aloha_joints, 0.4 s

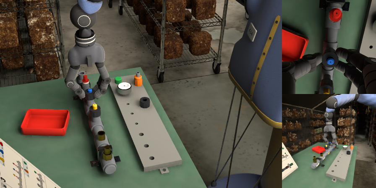R joints 123 22 -117 109 -67 23 -9, 713 -36 87, 1 0 -100, -100 -7 -1, 24, tips 0 -24 176, 15 23 177, -15 22 177. Torso joints 570. Camera 832 1075 862, -21 -79 -58, -97 25 1
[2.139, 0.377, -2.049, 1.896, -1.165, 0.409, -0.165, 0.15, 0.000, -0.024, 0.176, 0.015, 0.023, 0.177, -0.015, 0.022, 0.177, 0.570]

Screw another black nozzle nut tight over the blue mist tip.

[2.080, 0.407, -1.972, 1.891, -1.245, 0.375, 0.623, 0.06, 0.000, 0.001, 0.165, 0.015, 0.003, 0.170, -0.015, 0.002, 0.170, 0.571]
